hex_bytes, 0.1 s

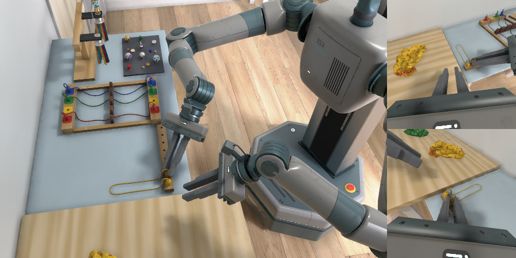R -72 922 593, -37 63 -68, -88 0 48, 12. L -8 846 477, -74 67 6, 7 0 100, 21. Base. Camera 1723, 0 77 63, 100 -1 0

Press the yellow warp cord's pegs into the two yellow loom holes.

86D8007A6800800800FFF800800800800800800D6C800800800
